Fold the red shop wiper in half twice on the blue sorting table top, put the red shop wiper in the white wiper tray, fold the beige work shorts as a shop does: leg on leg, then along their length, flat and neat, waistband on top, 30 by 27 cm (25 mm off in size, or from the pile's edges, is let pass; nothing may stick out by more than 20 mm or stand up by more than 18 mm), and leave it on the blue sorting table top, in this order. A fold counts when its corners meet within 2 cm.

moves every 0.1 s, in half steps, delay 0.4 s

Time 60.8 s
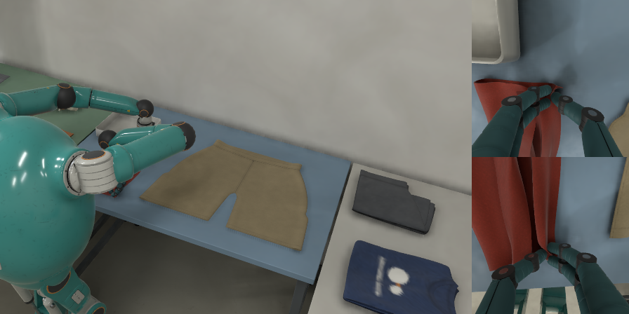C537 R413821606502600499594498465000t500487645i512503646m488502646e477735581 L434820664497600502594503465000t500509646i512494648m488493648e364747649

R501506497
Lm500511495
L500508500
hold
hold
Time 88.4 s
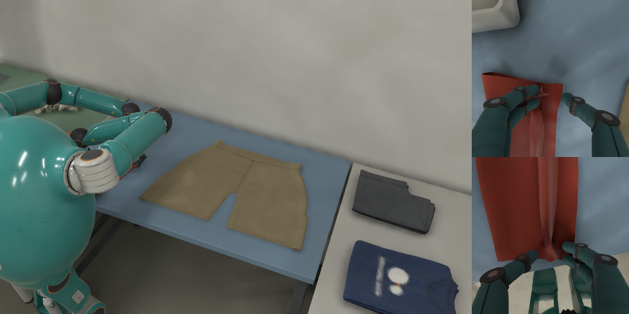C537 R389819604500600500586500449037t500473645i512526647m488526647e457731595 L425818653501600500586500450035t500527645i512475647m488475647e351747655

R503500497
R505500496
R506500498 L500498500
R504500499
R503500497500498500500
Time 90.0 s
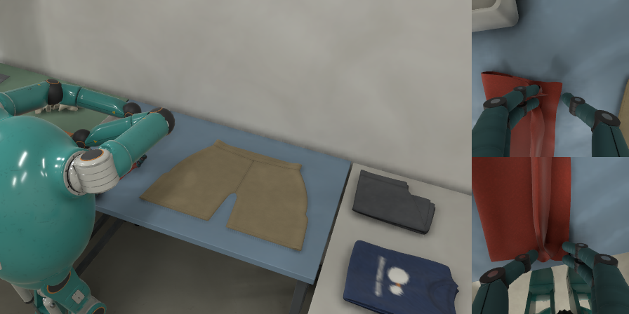C537 R391818603500600500587500450037t500473645i512526647m488526647e459729593 L425817652499600500586500450035t500527645i512475647m488475647e351746655

R510466498498506501500 L487470505500494500500
R514468499500512500500 L486470503500488500500
R519470499500514500500 L484470504500486500500
R523472499500514500500 L480472504500486500500
R525474499500514500500e522474485 L476474505500486500500
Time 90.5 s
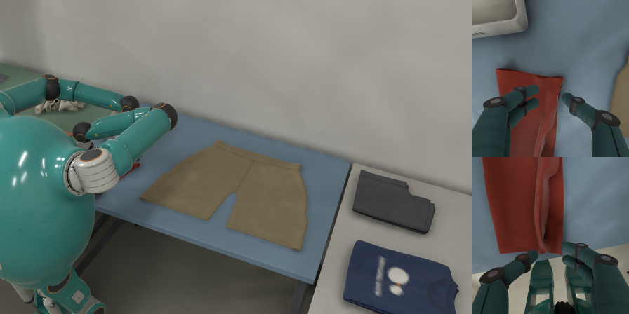C537 R393810602500600500586500449037t500472645i512526647m488526647e463723592 L423810653500600500587500450035t500527645i512475647m488475647e348742657

R525478499500512500500 L478476504500488500500
R523484498500508500500 L483482505499492503500
R516488498500506500500 L488488503499494503500
R508494499 L494496502
hold
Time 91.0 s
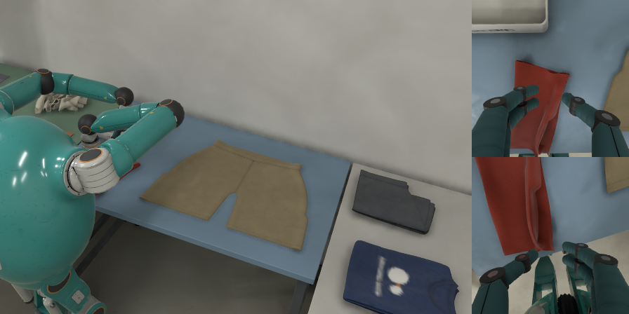C537 R399802602500600500579500438037t500472645i512526647m488526647e469717588 L418802654501600500592499462035t500527645i512475647m488475647e342738660

hold
hold
R498502501498500501500 L492500497
R494502500499498503500 L484502491500502500500
R488504498498498507500 L476504488500504500500
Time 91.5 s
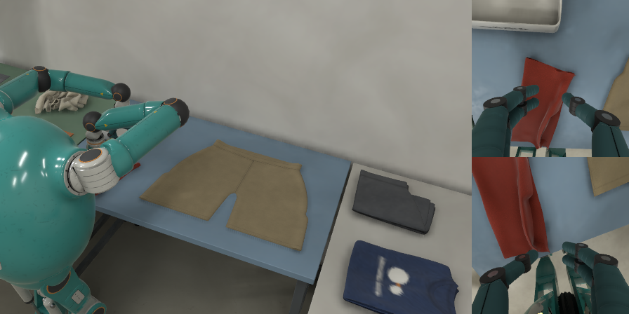C537 R402800602499600500576501435037t500472645i512526647m488526647e471716586 L415800655500600500594500465035t500527645i512475647m488475647e341737660

R486506497498496507500 L471504486500506500500
R484508498499496509500 L465508482500506500500
R482508498500494511500 L460510479500506500500
R482512498499494513500 L458514476500508500500
R480514499499494513500 L460516475500510500500
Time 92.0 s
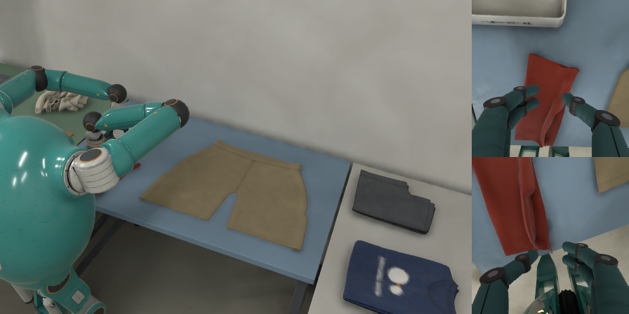C537 R400800601496600499577503437037t500472645i512526647m488526647e471718586 L410800652500600500593500463035t500527645i512475647m488475647e336738661

R481514501498494512500 L464518473500508500500
R484516502498494512500 L466520473498508501500
R486518501499496513500 L468520474498508501500
R486518501499496513500 L471522475500508500500
R486518503498494512500 L473522474500506500500
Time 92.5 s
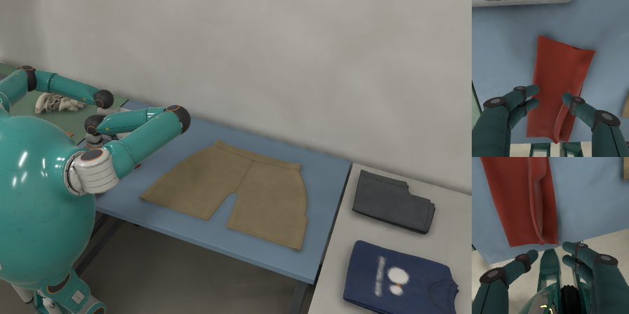C537 R394804601485599497580511441037t500472645i512526647m488526647e472723586 L400804645501600501590500456035t500527645i512475647m488475647e327739662

R487520505499494509500 L475524473500504500500
R489522504499496509500 L477528475499502498500
R490524506498498507500 L482530475
R490522506500498504500 L486530475
R493520505500498504500 L489526478
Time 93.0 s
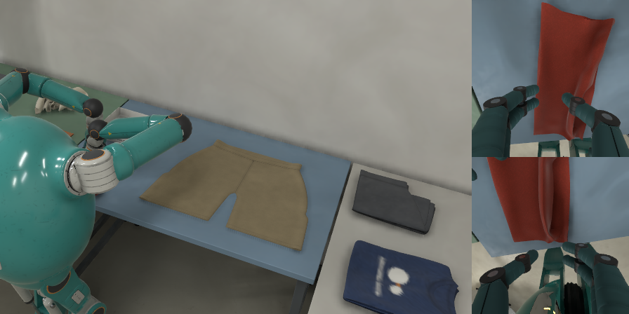C537 R390809602474596495581519445037t500472645i512526647m488526647e474731585 L392811638501600500587500450035t500527645i512475647m488475647e321743662

R495516504 L494520485499500498500
R496510501501500502500 L498514490
R498506501501500502500 L498508494
hold
hold
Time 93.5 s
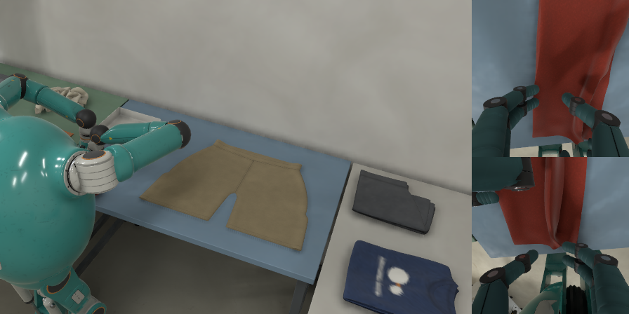C537 R388814603469595493581522446037t500472645i512526647m488526647e473736585 L388818632502600500587498450035t500527645i512475647m488475647e319748660

hold
L500502500
L500506500
L500508500
L500508500
L500508500
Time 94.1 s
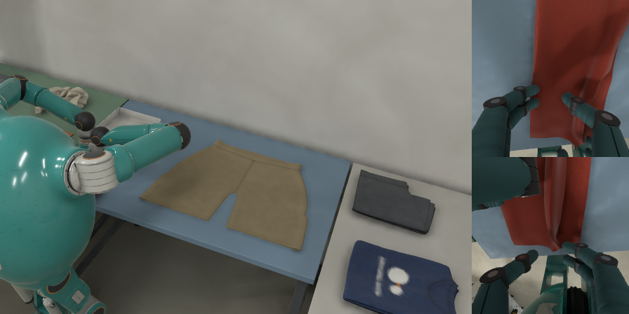C537 R387815603469595493581523446037t500472645i512526647m488526647e473737584 L388819632502600500587498450035t500527645i512475647m488475647e319748660

L500508500
L500510500
hold
R501500502 L500508500
L502506499
hold
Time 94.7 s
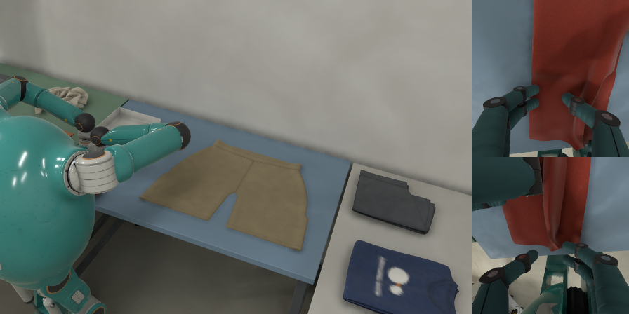C537 R387815603469595493581523446037t500472645i512526647m488526647e473737584 L388821632502600500587499450035t500527645i512475646m488475646e319749660

Li500500501
hold
Li500500501
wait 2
R500504500
R500508500
R500510500
R498510501503498501500
R498510501
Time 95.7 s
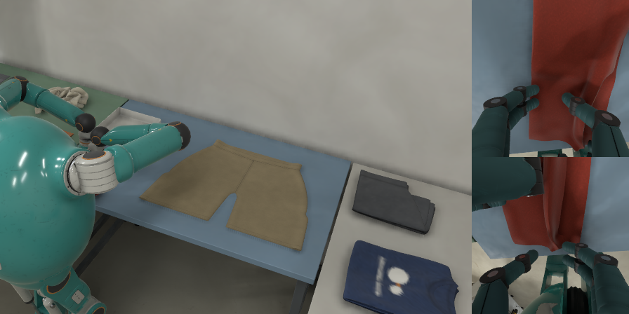C537 R387815603469595493581523446037t500472645i512526647m488526647e473737584 L388820632502600500587499450035t500527645i512475646m488475646e319749660

hold
R500504500
Lm500500501
R500502500
hold
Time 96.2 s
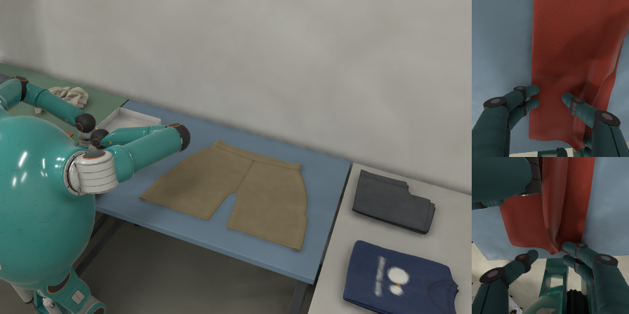C537 R387818603468595494582524447037t500472645i512526647m488526647e473739584 L388820632502600500587499450035t500527645i512475647m488475646e319749660

R498502501 L500508500
hold
hold
Lm500499501
hold
hold
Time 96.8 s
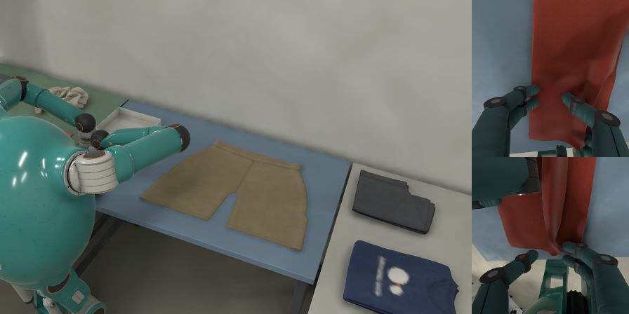C537 R387818603468595494582524447037t500472645i512526647m488526647e472739584 L388820632502600500587499450035t500527645i512475647m488475647e319749660

hold
R502502499
R502502495
R502502493
R502502493
R503502492
R503502490 Li500499501
R502500488
R503502490
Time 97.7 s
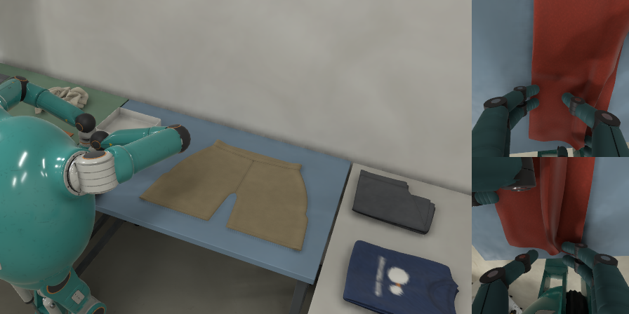C537 R387819602468595494582524447036t500472645i512525646m488526647e473740584 L388820632502600500587499450035t500527645i512475647m488475647e319749660

R503502492i500502500
R503502490
R501502491498502501500i500503501
R502500493i500504501
R500500496
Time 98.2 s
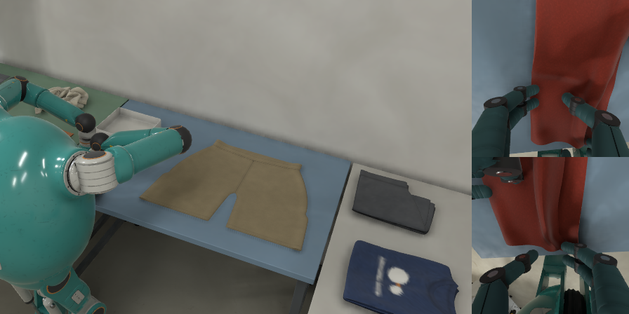C537 R388819599468595494582524447036t500472645i512524646m488526647e474740583 L388820632502600500587499450035t500527645i512475647m488475647e319749660

R501502497i500504501
Ri500504501
hold
Ri500505501
hold
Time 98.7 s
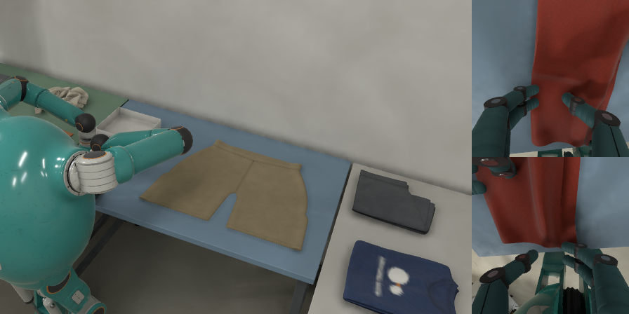C537 R388819597468595494581524446036t500472645i512525646m488526647e475740582 L388820632502600500587499450035t500527645i512475647m488475647e319749660

hold
R503502497
R505502496i500506502 Li500499500
R507502495500498500500
R507504495
R505504496
R505504496
Ri500507502
Ri500508502
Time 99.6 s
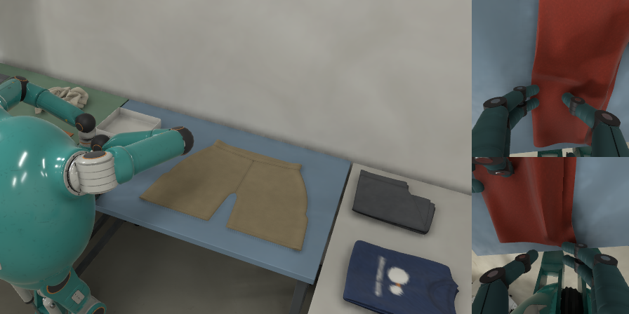C537 R389819597468595494582524447036t500472645i512525646m488526647e476740582 L388820632502600500587499450035t500527645i512475646m488475647e319749660

Li500500501
Ri500509502
hold
R500496500499502498500i500510502 L500502500m500498501
R500488500 L500494500498502501500
R501476502501502497500i500508501 L500482500
R503462501500504496500i500500499 L501468502m500500499
R504458500500508494500i500495499 L498462501498494501500i500500499m500501499
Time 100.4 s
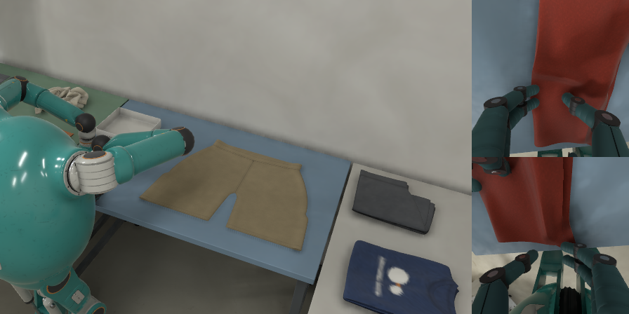C537 R390818596469595494582523447037t500472645i512526647m488526647e476739582 L388820631502600500587499450035t500527645i512475647m488475647e319749660

R505460502501514491500i500493499 L498460501499488503500
R512464504499520492500 L498462505501482502500
R520464507499524492500 L497464510500476500500
R527466509499524492500 L495466515498472501500
R533468513498524490500 L495466519498472501500
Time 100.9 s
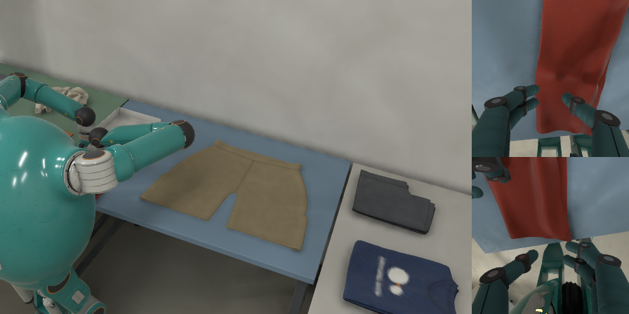C537 R391809596474596496579519442039t500472645i512529647m488526647e476732583 L388812632501600499588499453035t500527645i512475647m488475647e319745661

R541472516496526491500 L492470523501472502500
R549474520499526492500e518466480 L491472527501472502500
R556478523499526492500e522468474 L491474532500472500500
R561482523498524490500e521474472 L490478534500472500500
R560486526499522492500e519480473 L488484535500474500500
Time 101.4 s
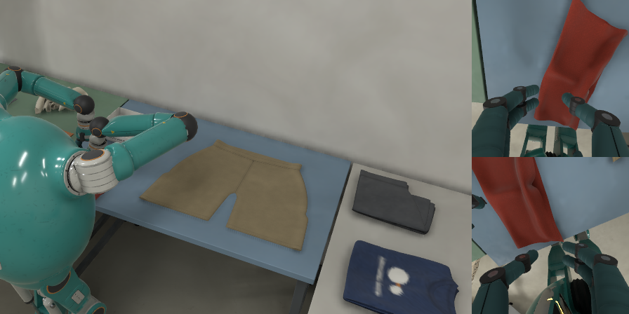C537 R399800600482598500564512424037t500472645i512526647m488526647e479724580 L386802636501600499597499477035t500527645i512475646m488475647e316739662

R556492523500520494500 L489488532498478501500
R548496518498516494500 L491492527498484501500
R536498514498512494500 L494496522501488502500
R521500509 L496498512501492502500
R508500503501502497500
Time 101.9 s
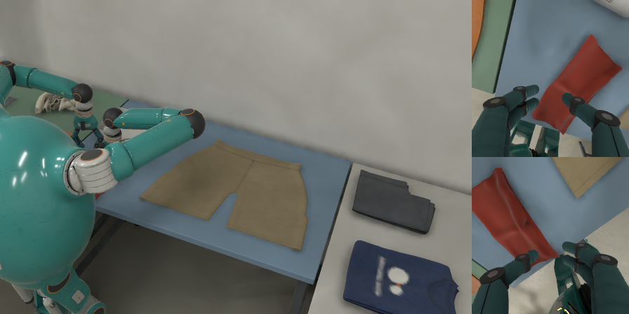C537 R416795607490599503545507411037t500472645i512526647m488526647e485717572 L383796646501600499600499503035t500527645i512475646m488475647e310735661

R503500501500502500500
hold
R500502500500500500500t500499500i500501499m500501500 Lt500501500i500499500m500499500
R498504501500502500500t500497500i500503499m500503500 L500502500500498500500t500503500i500496500m500496500
R495506504500508500500i500503500 L501506497499492498500
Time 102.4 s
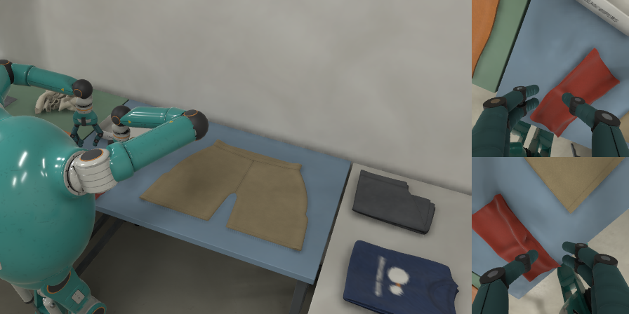C537 R420795608492600503541506409037t500472645i512526647m488526647e487716570 L382795648500600499600500508035t500527645i512475646m488475647e309734661

R493508509500516500500t500498500i500502500 L502510495499486498500
R490510513498522501500 L503510492499480498500m500499500
R487514516498526501500 L505514490497474499500t500501500
R484518519498532501500 L506518487497468499500
R485520521499536503500 L506518487497466499500
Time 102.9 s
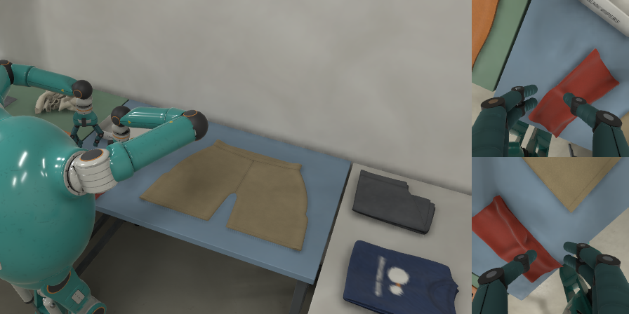C537 R420796610492600503535506407042t500470645i512529647m488529647e486717572 L383797648501600499599499514041t500529645i512471646m488471647e308735661

R485520523499536503500 L506516487497466499500
R485518521498534501500 L506518487497466499500
R483518522498534501500 L506518487497466499500
R483518522500536500500e480510521 L506518487497466499500
R483520522501536502500e481510518 L508518486497466499500
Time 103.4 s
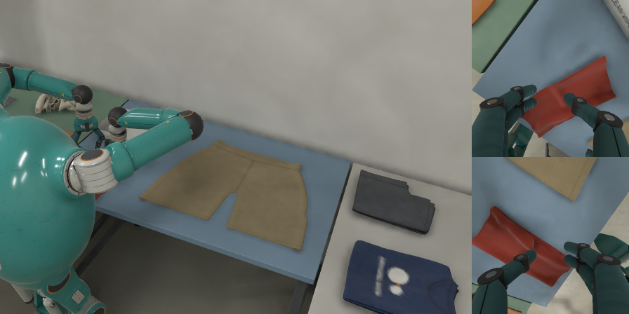C537 R416801615492600503505504400042t500470645i512529646m488529647e482721577 L384801644503600497591499542042t500530645i512471646m488471647e309739661

R483518522499536503500 L506518487497466499500
R486518520498536501500 L506518489497466499500
R486518518498532501500 L506516489497470499500e502510499
R487516516498528501500 L505514490497474499500e502506499
R491512514500522500500 L503510492499478498500
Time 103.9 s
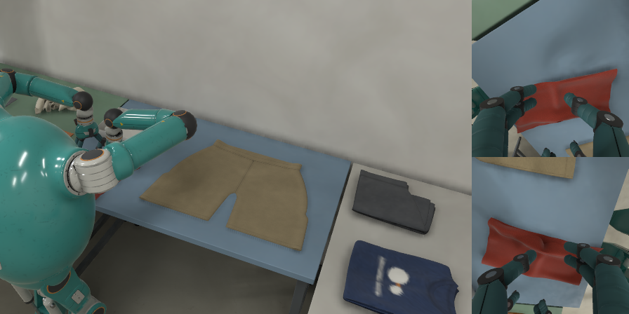C537 R411806621492600504471502404042t500470645i512529646m488529647e477725582 L386806641505600496572499569042t500530646i512471646m488471647e310743660

R494508511501516502500 L502508495499484498500
R496504506501508502500 L503504497499492498500
R498502501500504500500 L501502497
hold
R500500500
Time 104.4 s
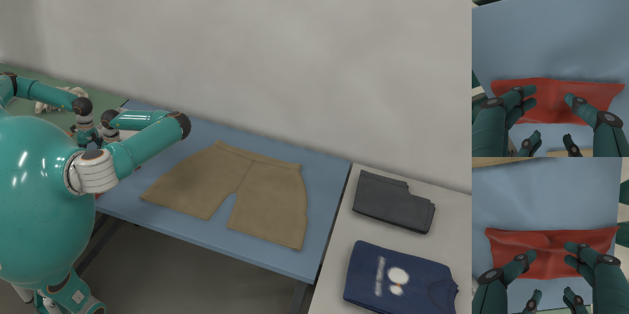C537 R408810625493600505449500414042t500470645i512529646m488529647e473728585 L387809638508600496554499584042t500530646i512471646m488471647e311746660

L500500500
R500502500 L503502501
R498508501 L505508502499500503500
R498514501498498501500 L507514502
R499518503 L510518503499498503500
R499522503497500499500 L510522503499498503500
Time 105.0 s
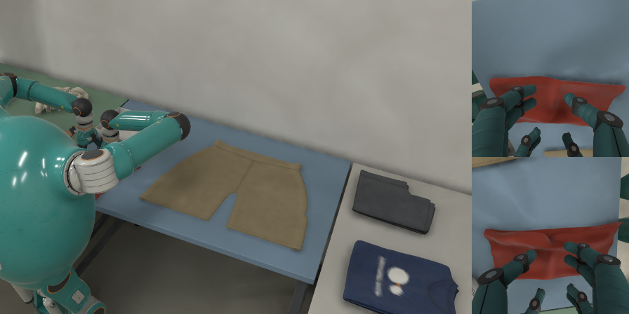C537 R407810625493600505447500415042t500470645i512529646m488529647e472729585 L388810638508600496553500585042t500530646i512471646m488471647e311747660

R500522500496500500500 L508524503499500503500
R500522500 L505524502499500503500
R500524500 L503522501
R500520500 L502518499
R500514500 L500514500
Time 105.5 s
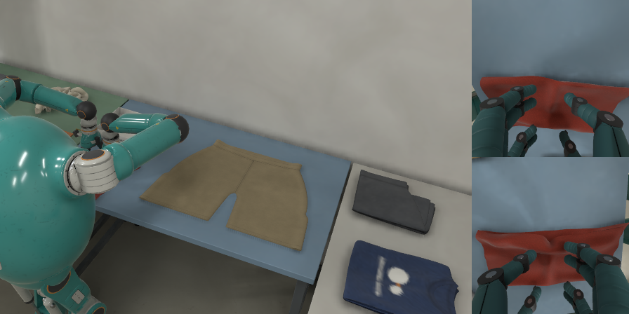C537 R407815626493600502448498415042t500470645i512529646m488529647e471732586 L390815639505600494552502585042t500530646i512471646m488471647e314750659

R500510500 L500510500
hold
hold
hold
L500502500
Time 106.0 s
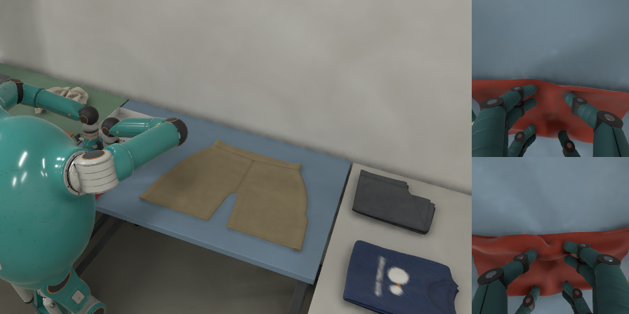C537 R407820626493600502448498415042t500470645i512529646m488529647e470735587 L390820639505600494552503585042t500530645i512471646m488471647e315752659

R500502500 L500504500
R500506500 L500506500
R498506501
R498506501 L499506498
R500506500
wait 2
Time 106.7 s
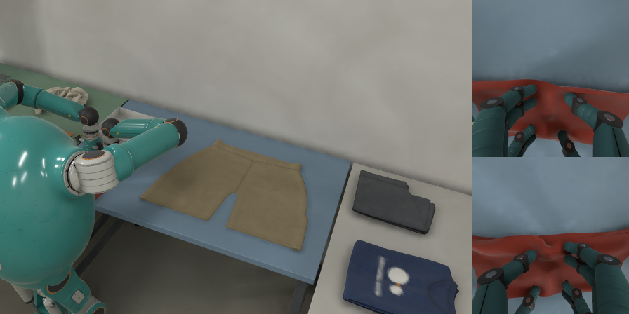C537 R407821626493600502448498415042t500470645i512529646m488529647e470736587 L390820639505600494552502585042t500530645i512471646m488471647e315753659

Ri500501501
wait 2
Rt500505500i500496501m500495500 Lt500496500i500505500m500505500
hold
Ri500496500 Lm500505500
Rt500505500i500495500m500495500 L498504501t500496500i500504500m500505500
Rt500505500i500495500m500495500 Lt500496500i500504500m500505500
Rm500495500 Lt500496500i500504500m500505500
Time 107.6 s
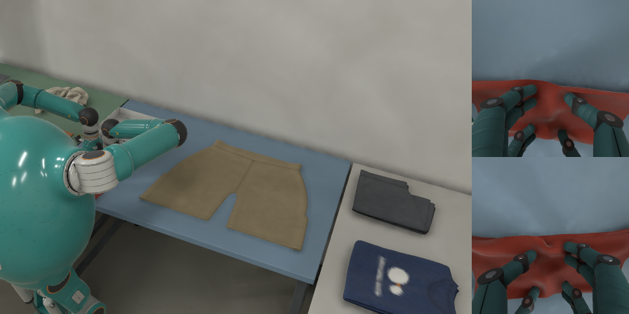C537 R407821626492600502448498415039t500471645i512528646m488527647e470736587 L390820639505600495552502585039t500529645i512472646m488473647e315753659

Rt500505500i500496500m500495500 L499506498t500496500i500504500m500505500
Rt500504500i500496500m500495500 Lt500496500i500504500m500505500
Rt500504500m500495500 Li500504501m500505500
R500506500t500504500i500496500m500495500 Lt500497501i500504501m500505500
Rt500504500m500495500 Lt500497501i500504500m500505500
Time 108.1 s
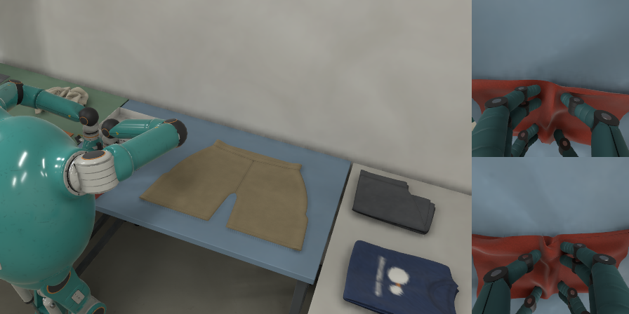C537 R407821626492600502448498415026t500478645i512522646m488520646e470736587 L390820639505600495552502585027t500523645i512478646m488481647e315753659

Rt500504500i500497501m500495500 L498506501t500496500i500505500m500505500
Rt500504500i500497501m500495500 L498506501t500495500i500505500m500505500
R502508499t500504500i500497501m500495500 Lt500495500i500505500m500505500
R503506501t500504501i500496501m500495500 Li500505500m500505500
Rt500504501m500495500 Lt500495500i500506500m500506500
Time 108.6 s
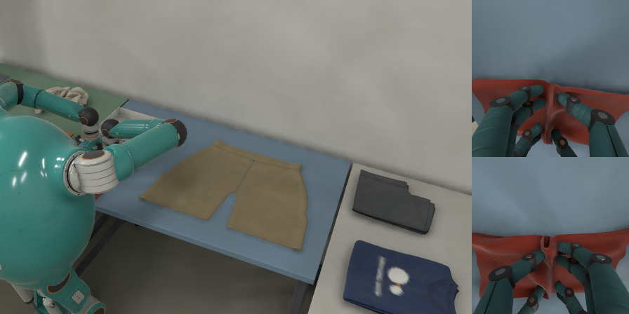C537 R407821626493600502448498415015t500484645i512517646m488514647e470736587 L390820639505600495552502585018t500520645i512482647m488487647e315753659

Rt500505500i500496501m500495500 Lt500499500i500506500m500506500
Rt500506500i500495500m500494500 L498506501i500507499m500506499
Rt500507499i500495500m500493499 Li500501499m500507499
Rt500502499i500499500m500493499 L499506503t500494498i500504498m500504498
R502506499t500507497i500495498m500493497 Lt500489496i500507497m500507496
